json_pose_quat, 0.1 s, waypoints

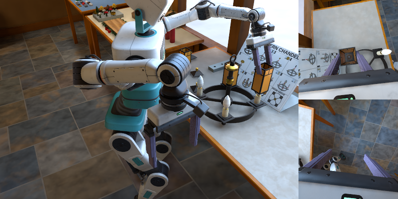R 234 -619 1145, 0 0 -100, -77 -64 0, 128. L 629 45 1034, 25 -34 -91, -82 -57 0, 57. Base. Camera 264 -1138 1701, -14 80 -59, 99 13 -5
{"right": {"position": [0.234, -0.619, 1.145], "rotation": [0.000, -0.906, 0.423, 0.000], "gripper": 0.128}, "left": {"position": [0.629, 0.045, 1.034], "rotation": [0.098, 0.866, -0.451, 0.194], "gripper": 0.057}, "base": [0.000, 0.000, 0.000]}

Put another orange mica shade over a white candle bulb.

{"right": {"position": [0.235, -0.619, 1.145], "rotation": [-0.003, -0.908, 0.419, -0.001]}, "left": {"position": [0.629, 0.045, 0.977], "rotation": [0.099, 0.868, -0.448, 0.193], "gripper": 0.047}}
